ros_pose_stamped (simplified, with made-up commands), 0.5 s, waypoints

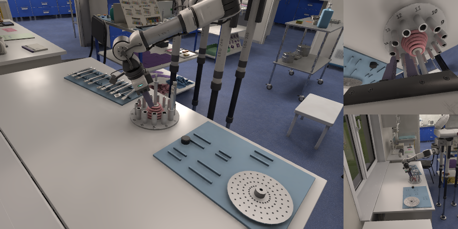R 623 184 99, -35 21 -91, -53 -85 1, 22. Base. Camera 1138 751 529, -64 -56 -53, -69 72 7
pose: {position: {x: 0.6229, y: 0.1838, z: 0.0994}, orientation: {x: -0.939, y: 0.272, z: 0.202, w: 0.054}}
gripper: {position: 0.0220}
base: {forward: 0.0000, left: 0.0000, turn_left: 0.000}

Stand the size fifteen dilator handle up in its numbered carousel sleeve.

pose: {position: {x: 0.6917, y: 0.0949, z: 0.0893}, orientation: {x: -0.822, y: 0.568, z: 0.032, w: 0.021}}
base: {forward: -0.0002, left: 0.0003, turn_left: 0.000}
